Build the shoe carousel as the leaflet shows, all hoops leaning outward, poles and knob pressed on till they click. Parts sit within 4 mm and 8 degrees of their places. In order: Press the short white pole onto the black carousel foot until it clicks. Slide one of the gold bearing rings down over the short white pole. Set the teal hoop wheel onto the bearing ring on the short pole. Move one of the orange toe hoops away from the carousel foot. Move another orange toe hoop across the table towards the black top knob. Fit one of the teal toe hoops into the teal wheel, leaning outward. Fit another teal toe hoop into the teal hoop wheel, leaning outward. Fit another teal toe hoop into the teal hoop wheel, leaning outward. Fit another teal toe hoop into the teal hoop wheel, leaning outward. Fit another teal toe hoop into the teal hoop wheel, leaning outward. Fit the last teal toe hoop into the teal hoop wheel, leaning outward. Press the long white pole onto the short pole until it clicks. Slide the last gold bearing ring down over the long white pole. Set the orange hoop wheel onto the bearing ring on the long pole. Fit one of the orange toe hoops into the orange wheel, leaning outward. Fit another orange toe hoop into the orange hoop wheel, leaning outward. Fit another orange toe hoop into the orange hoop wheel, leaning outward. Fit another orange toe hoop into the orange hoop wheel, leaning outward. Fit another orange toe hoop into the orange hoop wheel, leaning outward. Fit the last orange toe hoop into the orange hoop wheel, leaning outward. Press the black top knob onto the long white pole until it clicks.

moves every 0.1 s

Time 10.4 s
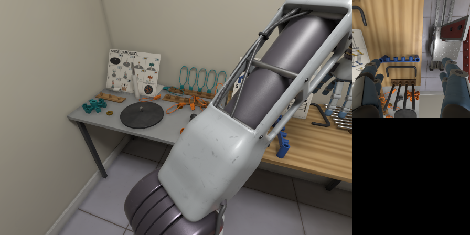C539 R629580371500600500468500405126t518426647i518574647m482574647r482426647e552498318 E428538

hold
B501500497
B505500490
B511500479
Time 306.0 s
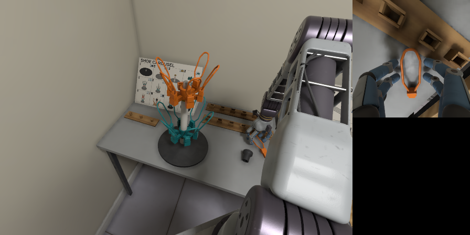C544 R604679390502600494598500521051t518466647i518534646m482533646r482467646e579537348 E481544

Rt500505500i500496500
Rt500505500i500496500m500495500r500505500
Rt500505500i500496500m500495500r500505500
Rt500502500i500496500m500500501r500501500
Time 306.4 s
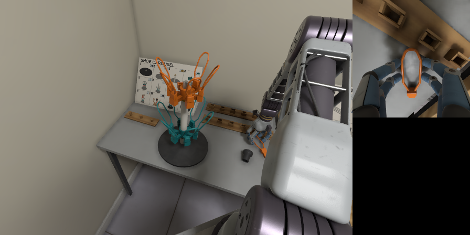C544 R604679390502600494598500521043t518471647i518530646m482530647r482471647e579537348 E481544

Rt500502499m500496499r500504499
Rt500503499i500495499m500494498r500505499
hold
Rm500495499
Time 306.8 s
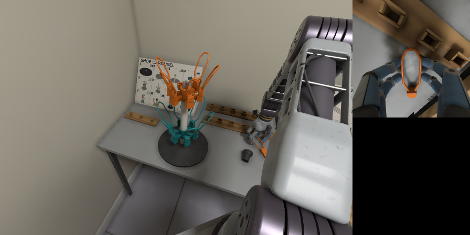C544 R604679390502600494598500521042t518471646i518530646m482529646r482471646e579537348 E481544

hold
hold
R500486500
R499471500
R496457500503501499500
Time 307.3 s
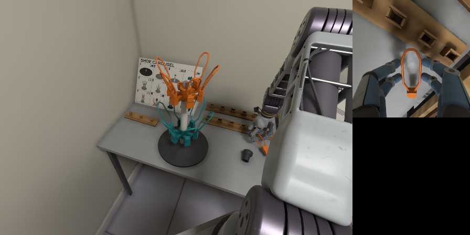C544 R604674390502600494598500521042t518471646i518530646m482529646r482471646e578533346 E481544

R492454501505501498500
R486448501507501497500
R482446501509501496500
R479444500510501496500
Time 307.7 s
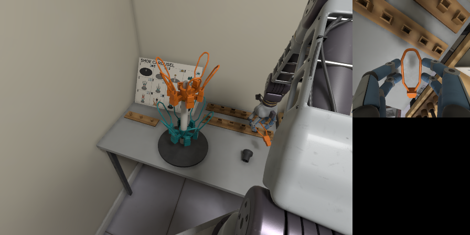C544 R598650391507600506598492519042t518471646i518530646m482529646r482471646e571514338 E481544

R479445500510501496500
R477446501511501497500
R477446500512501497500
R476446500513501497500
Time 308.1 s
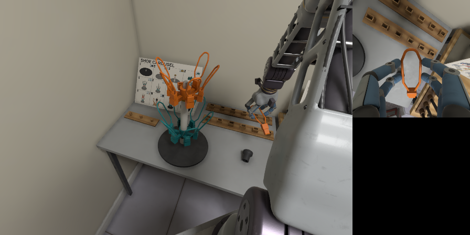C545 R589628392512597522598484516042t518471646i518530646m482529646r482471646e561495325 E481544

R475446500513500497500
R474447500514500498500
R474448500514500498500
R474448499514499498500
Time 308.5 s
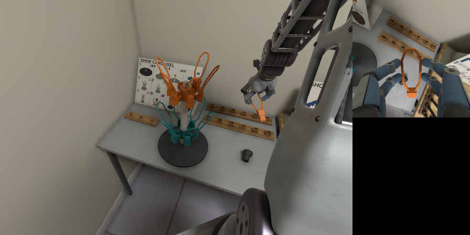C545 R579606393516590540597478512042t518471646i518530646m482529646r482471646e550481308 E481544

R473448500515499499500
R472449500516499500500
R472450500516498500500
R471450499516498500500
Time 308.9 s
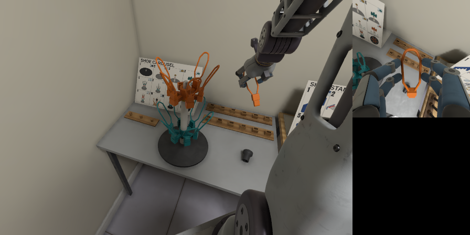C545 R569587393516580557596475509042t518471646i518530646m482529646r482471646e542472289 E481544

R470451499516498500500
R469453500516497501500
R469455501515496501500
R468455501515496503500
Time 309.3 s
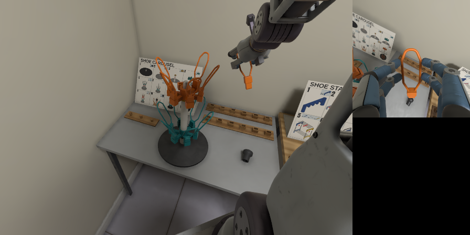C544 R556565393512564576596474507042t518471646i518530646m482529646r482471646e536468272 E481544

R465455500516495504500
R463456500516494504500
R461458501515494504500
R458461502514493504500
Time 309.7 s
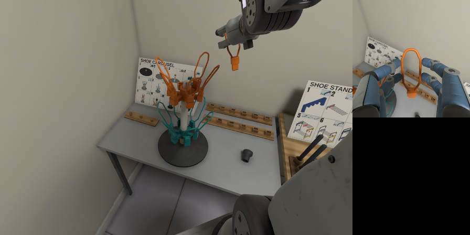C544 R540546394503546589597477509042t518471646i518530646m482529646r482471646e534468259 E481544

R455465503513492505500
R451473505511491506500
R448481508509490506500
R447497510506489506500
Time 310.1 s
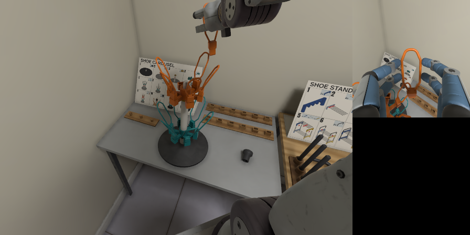C544 R520536397488533594597483518042t518471646i518530646m482529646r482471646e534468255 E481544

R449514512502490506500
R456531514498492506500
R464542514496494506500
R474549512494495505500
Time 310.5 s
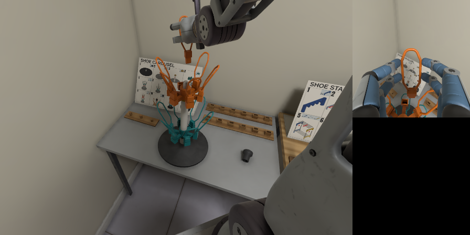C545 R502549402476534591596492528042t518471646i518530646m482529646r482471646e532468270 E481544

R482551509493497505500
R490544506494499504500
R494535504495499503500
R498520501
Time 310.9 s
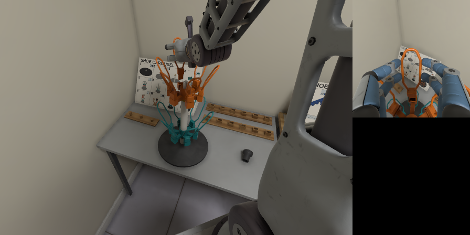C545 R498566405472539588595499531042t518471646i518530646m482529646r482471646e528471285 E481544

R500509500
hold
hold
hold
R502503501500505500500
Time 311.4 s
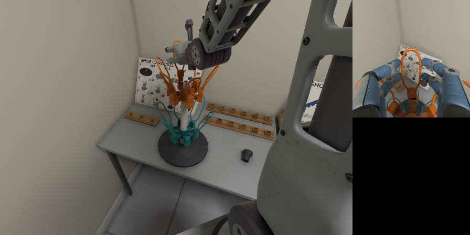C544 R498567404472540588595499531042t518471646i518530646m482529646r482471646e528472287 E481544

R504506501500509500500
R503509501
R502510500501503500500
R501515500
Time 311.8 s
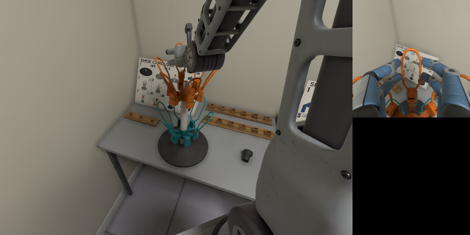C545 R500570405479539590597499523042t518471646i518530646m482529646r482471646e526472289 E481544

R500518500
R500513500
hold
R500500500
